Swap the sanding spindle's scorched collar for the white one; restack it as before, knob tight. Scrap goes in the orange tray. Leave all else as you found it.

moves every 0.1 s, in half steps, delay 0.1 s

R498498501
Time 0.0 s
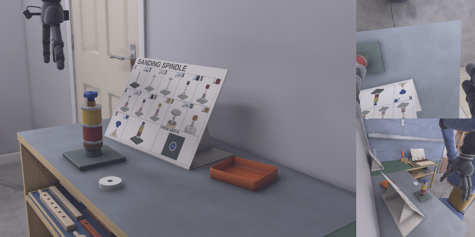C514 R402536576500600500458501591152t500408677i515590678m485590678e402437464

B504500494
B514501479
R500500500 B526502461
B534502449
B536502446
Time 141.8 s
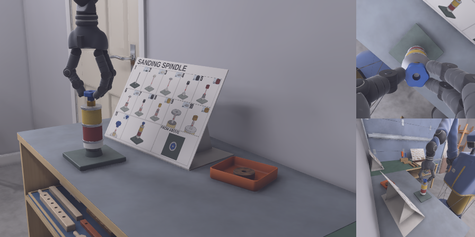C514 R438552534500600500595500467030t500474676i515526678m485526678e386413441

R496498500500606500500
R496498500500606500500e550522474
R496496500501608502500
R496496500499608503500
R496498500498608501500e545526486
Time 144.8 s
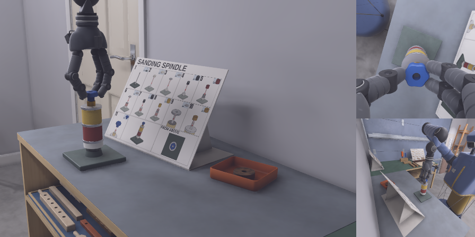C514 R438553534500600500562500579030t500474676i515526678m485526678e438451424

R499498498499494498500t500499500i500501500m500501500e483480503
R500498500499484498500t500498500i500502500m500502500e483480503
R498498501500450500500t500497500i500503500m500503500e480476502
R498498501500416500500t500496500i500504500m500504500
R497498502500402500500t500491500i500508500m500507500e477474504
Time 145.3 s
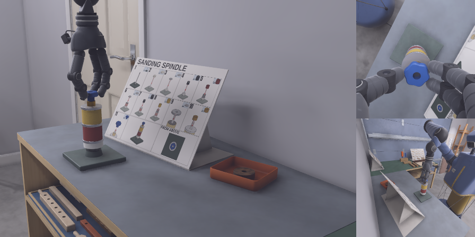C514 R438553534500600500539500592036t500471676i515529679m485529678e433445424

R497496504500400500500i500506499
R497498502502406499500t500495500
R498498501502410499500
R498498501500412500500
R497496502499408498500
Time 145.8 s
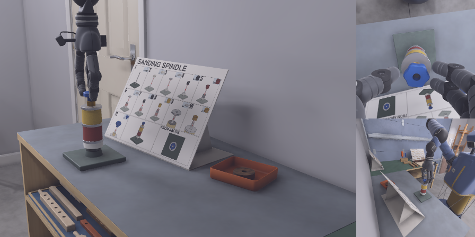C514 R438553534500600500452500588050t500463676i515535678m485535678e427438425

R497496502501404497500
R497498502502400499500e472476504
R498498501500400500500
R497498502500400500500
R497498504502398499500e468474509
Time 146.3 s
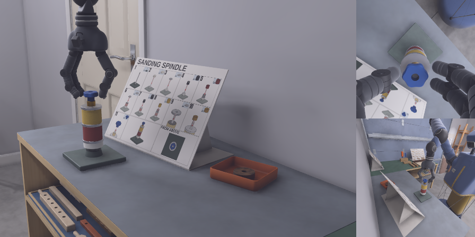C514 R438552534500600500401500515050t500463676i515535678m485535678e420432427

R498498501502400499500
R497496502501400497500
R497498502502400499500e464476513
R498498501500400500500
R498498501500398500500
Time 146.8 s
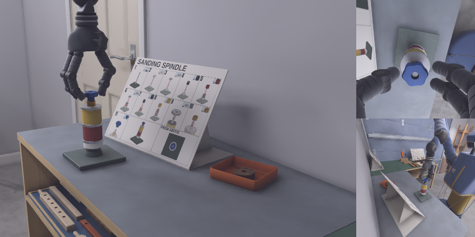C514 R438553534500600500430500428050t500463676i515535678m485535678e410424429

R498498501502394499500
R497498502502394499500e458478519
R497496502502394499500
R497496502502396499500
R498498501502396499500e459482525
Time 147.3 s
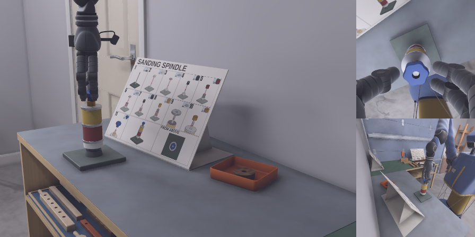C514 R438552534499600500522500402050t500463676i515535678m485535678e398418434

R499498503502394499500
R497498504501394497500
R497498502499394498500
R496498500500400500500e458488531
R498498501500432500500
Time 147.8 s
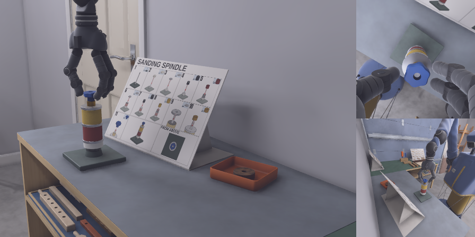C514 R438552534500600499594500465050t500463676i515535678m485535678e386413442

R498498501502472499500
hold
Rt500502500i500498500m500497499
Rt500504500i500496500m500494499
Rt500504500
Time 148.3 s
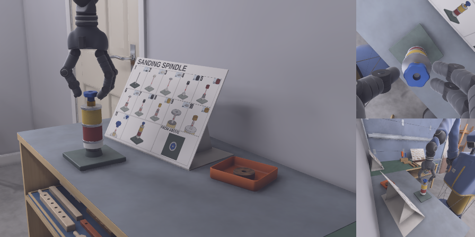C514 R438553534500600500599500486048t500464676i515535678m485534678e382412444

Rt500504500i500496500m500496500
Rt500504500i500496500m500496500
Rt500504500i500496500m500496500
Rt500504500i500496500m500496500
Rt500504500i500496500m500501500
Rt500504500i500496500
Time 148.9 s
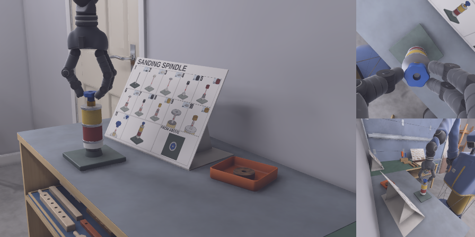C514 R438552534500600500599500486035t500471676i515528678m485528678e382412444

Rt500504500i500501500
Rt500504499i500497499m500495499
Rt500511496i500490497m500489497
Rt500515494i500486496m500486496
R498498501498504501500t500511496i500489497m500490497e513506499
R498498501498512501500t500512496i500489497m500490498e526508490
R498498501500544500500e561520466
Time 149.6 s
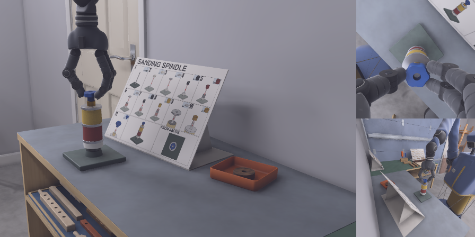C514 R438553534499600500599500484030t500475676i515527677m485528677e383412444

R498498501500580500500
R497498499500600500500t500513496i500488497m500488497
R497498499498604501500t500516494i500487496m500488496
R496498500498604501500t500518493i500486496m500486496
R497498499500602500500
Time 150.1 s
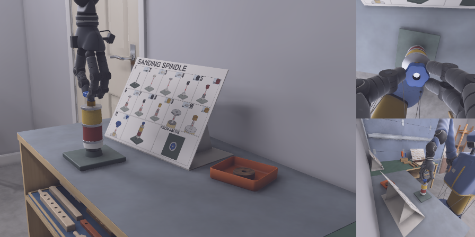C514 R438553534500600500557500418030t500474676i515526677m485526678e397417435

R495498498500604500500e545526482
R495498498498604501500
R496498500498604501500
R496498500498602501500e543528487
R495498498498602501500
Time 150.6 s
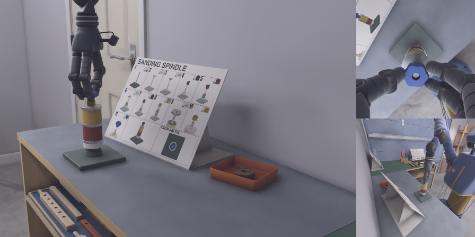C514 R438553534500600501464501407029t500474676i515525677m485526678e409424429

R496498500498602501500e539528492
R496498500500602500500
R496498500500602500500e537530493
R496498500499600503500
R496498500499598503500e533530497
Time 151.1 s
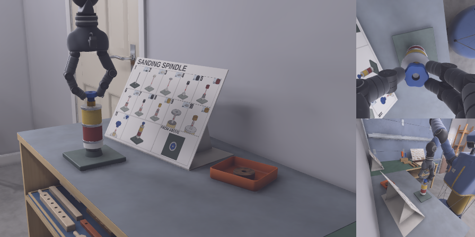C514 R438553534501600501403501476029t500473676i515524677m485526678e419431426

R496498500498598501500
R496498500498598501500
R496498500498600501500e531530498
R496498500498600501500
R496498500500600500500e528528500
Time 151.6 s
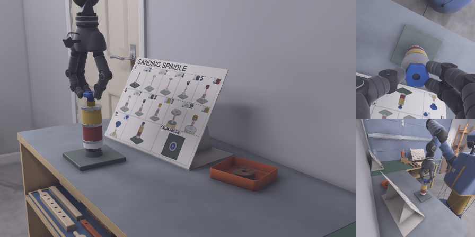C514 R438553534500600500423500564029t500474676i515525678m485526678e428439425

R498498501500598500500
R498498501498598501500
R498498501498598501500e524528502
R498500501500598500500
R498498501500592500500e521526500
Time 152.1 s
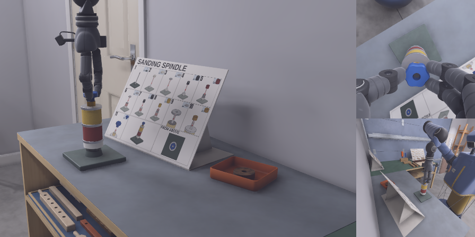C514 R438553534500600500505500600029t500474676i515525678m485527678e435447424

R500498500498558501500t500516494i500488496m500488496
Rt500517494i500487496m500487496
Rt500518494i500486496m500486496
hold
R500498500500504500500
R500498500500518500500e491490500
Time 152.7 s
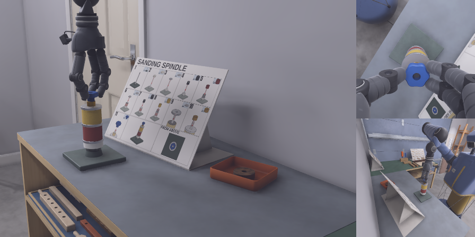C514 R438553534500600500539500592029t500475676i515526678m485527678e438450424

R500498500499528498500e480478502
R498498501499520498500
R500498500500508500500
hold
hold
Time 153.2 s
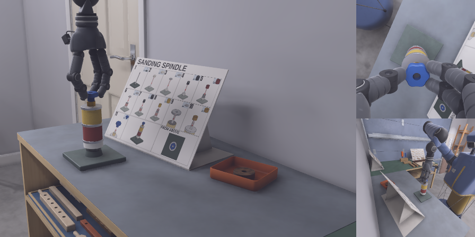C514 R438553534500600500551500586029t500475676i515526678m485526678e435447424

Rt500509497i500493498m500493498
Rt500499500i500499500m500499500
Rt500498500i500501500m500501500
Rt500497500i500503500m500503500
Rt500497500i500503500m500504500
Rt500492500i500507500m500508500
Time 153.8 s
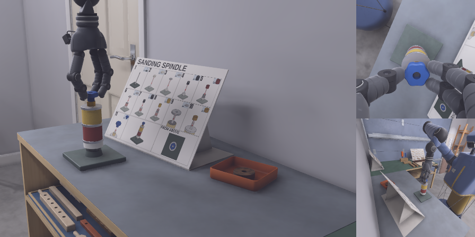C514 R438553534500600500551500586034t500472676i515528678m485528678e436448424

Rt500491500i500508500m500507500
hold
Ri500503500
hold
hold
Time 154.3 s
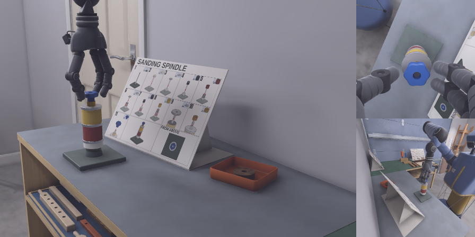C514 R438553534500600500552500586052t500462676i515536678m485536678e435447424

hold
hold
R497498502
R495498503
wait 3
R498476501e474470503
R497452502t500496501i500504500m500505500e452444500
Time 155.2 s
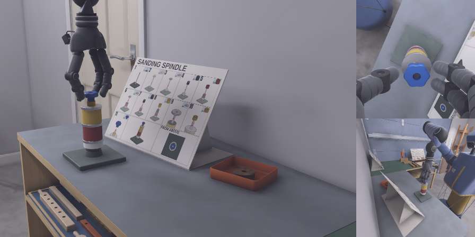C514 R438553534499600500552500586052t500462676i515536678m485536678e435447424

R488434500t500488501i500512500m500512500e453448494
R480434493t500489500i500511500e468466488
R465436483e473470476
R446442473e473472469
R428450467e476476461
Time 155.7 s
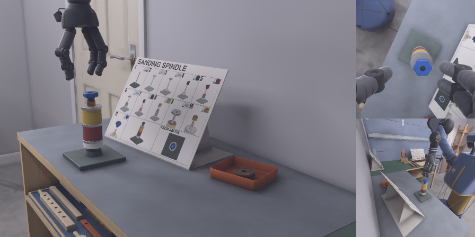C514 R432536531500600500552500586074t500451677i515547678m485547678e424435421

R421460466e480480461
R432470469e486486467
R448480477e491492475
R471492489
R489496497
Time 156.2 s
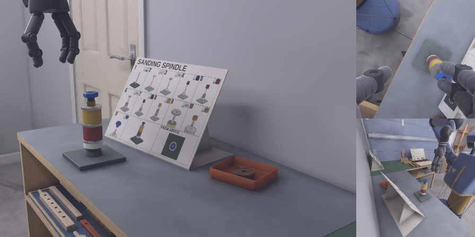C514 R416528523501600500552499586074t500451676i515547678m485548678e419429411

R497498502
hold
hold
hold
hold
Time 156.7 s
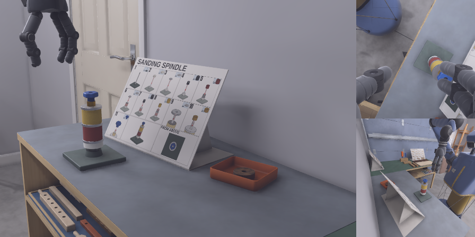C514 R416528522500600500552500586074t500451676i515547678m485548678e418429410

hold
hold
hold
hold
hold
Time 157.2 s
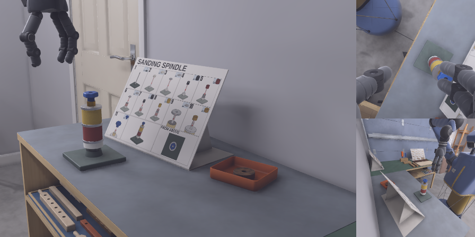C514 R416528522500600500552500586074t500451676i515547678m485548678e418429410

done
